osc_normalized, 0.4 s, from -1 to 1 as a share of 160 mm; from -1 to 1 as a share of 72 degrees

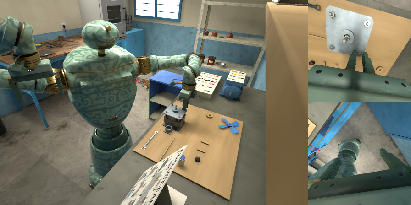R 318 -277 316, 0 0 -100, 0 -100 0, 110. L 418 336 121, 0 0 -100, -49 87 0, 17. Base. Camera 946 -193 633, -71 44 -56, 51 86 3

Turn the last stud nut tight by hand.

[0.000, 0.000, 0.000, 0.000, 0.000, 0.000, -1.00, -0.002, -0.001, -0.003, -0.001, 0.000, 0.168, 0.69, 0.000, 0.000, 0.000]
